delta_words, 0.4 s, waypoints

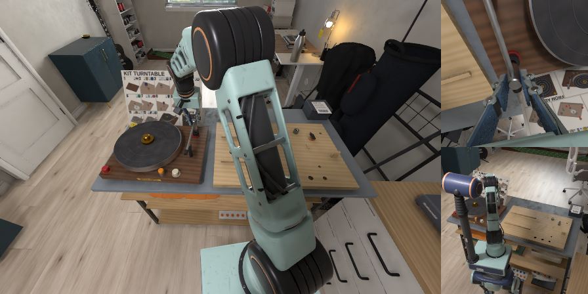R -124 497 612, 2 97 25, -100 0 6, 23. Base. Camera 640, 0 74 67, 100 0 0

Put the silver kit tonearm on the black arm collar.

R down 11 close 9 B500500500
